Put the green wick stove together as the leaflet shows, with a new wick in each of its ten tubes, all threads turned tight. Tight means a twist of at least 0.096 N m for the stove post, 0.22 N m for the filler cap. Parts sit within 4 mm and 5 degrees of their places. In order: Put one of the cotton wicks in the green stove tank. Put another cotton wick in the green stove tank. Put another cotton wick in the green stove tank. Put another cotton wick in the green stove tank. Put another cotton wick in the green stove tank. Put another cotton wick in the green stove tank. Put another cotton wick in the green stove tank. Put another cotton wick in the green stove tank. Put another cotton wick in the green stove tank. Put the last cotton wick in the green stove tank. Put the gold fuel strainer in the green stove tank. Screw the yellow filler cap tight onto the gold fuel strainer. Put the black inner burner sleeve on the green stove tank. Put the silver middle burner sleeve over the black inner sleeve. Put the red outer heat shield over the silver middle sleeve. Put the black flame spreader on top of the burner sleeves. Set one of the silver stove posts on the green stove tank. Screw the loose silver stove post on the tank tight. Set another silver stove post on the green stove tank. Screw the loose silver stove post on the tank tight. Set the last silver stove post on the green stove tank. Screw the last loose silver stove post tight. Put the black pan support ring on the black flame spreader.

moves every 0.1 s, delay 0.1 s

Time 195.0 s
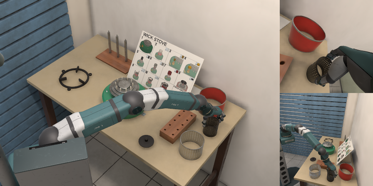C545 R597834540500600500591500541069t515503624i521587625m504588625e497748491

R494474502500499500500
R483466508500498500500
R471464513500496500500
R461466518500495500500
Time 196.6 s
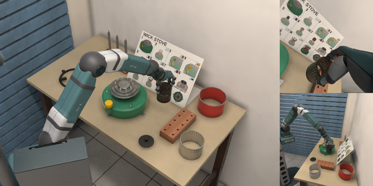C545 R531799570501600500571499571069t515503624i521587625m504588626e459700494

R449484524499491501500
R449484524499490501500
R449484525500490500500
R448484525500490500500
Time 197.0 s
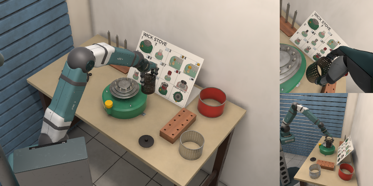C545 R511792579501600500560500580069t515503624i521587625m504588626e449695494

R448485524500490501500
R450487523500490501500
R453490522500490500500
R461502518500492500500
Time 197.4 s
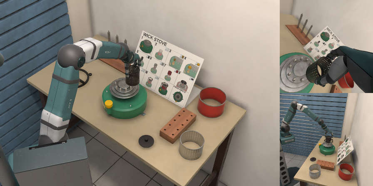C545 R491787588501600500548500588069t515503624i521587625m504588626e442692494

R472513513500495501500
R485519508
R494518504
R498511501
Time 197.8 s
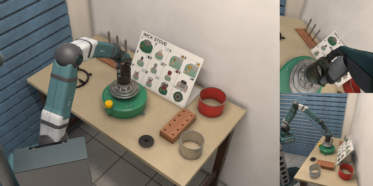C545 R483794592500600500544500590069t515503624i521587625m504588626e441694497

R499504500
hold
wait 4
R501503500
R501507500
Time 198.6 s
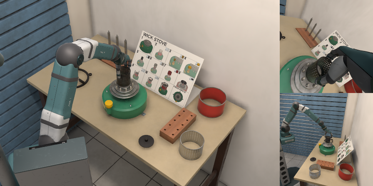C545 R483795592500600500544500590069t515503624i521587625m504588626e441694498

R501510500
R500511500
R500509500
R500508500t500509500i499495500m501497499
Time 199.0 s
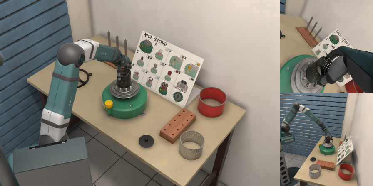C545 R484799592500600500544500590069t515503624i521587625m504588626e442696500

R500505500t500503500i500498500m500499500
Rt500499500i500501500m500501500
Rt500497500i500503500m500503500
Rt500495500i500505500m500505500
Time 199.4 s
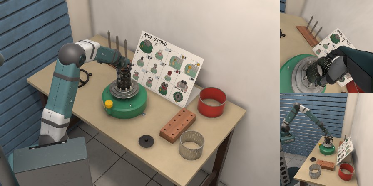C545 R484800592500600500544500590073t515501624i521589625m504589625e442696500

Rt500490500i500511500m500511500
Rt500494500i500509500m500509500
hold
R500498500t500501500
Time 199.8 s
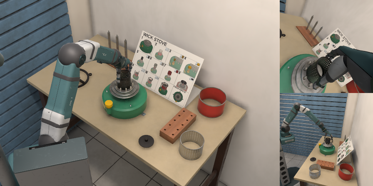C545 R484800592500600500544500590090t515493624i521599625m504599625e442696500

R500490500
R501481500
R503475497
R508475492500502500500t500495499i500505499m500506500
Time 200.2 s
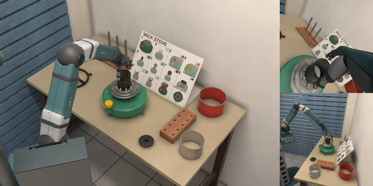C545 R484794592500600500544500590090t515494624i521600625m504600625e441694497

R518485482500505500500t500486494i500517492m500518493
R529498472500507500500t500480490i500519490m500519491
R536510465500509500500t501484491i500515491m500514492
R540515462500510500500t498491494m500507495
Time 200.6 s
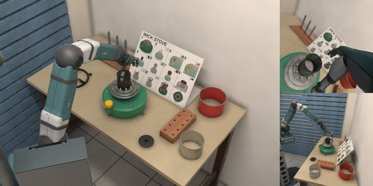C545 R494791582500600500553500585096t515476616i522618617m504618618e443692492

R541517460500511500500t500497497m500503498
R541518460500511500500
R542518459499511500500m500501500
R542518459499511500500
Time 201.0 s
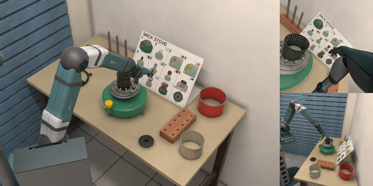C545 R510799566500600500566500576096t515472613i522620615m504621616e449692489

R542517459500511500500
R542517459500512499500
R542518459500511500500
R542518459500511500500
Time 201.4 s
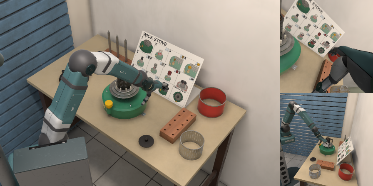C545 R527806550500600500577500564096t515473613i522620615m504622616e456695486

R542518458500511500500
R542517458500511499500
R542517459500511499500
R541517459500510500500
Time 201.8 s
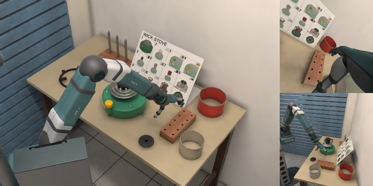C545 R545814532500600500587500549096t515473613i522620615m504622616e466699484

R541517459500510499500
R541517459500510499500
R539516460500509500500
R536515464500508500500
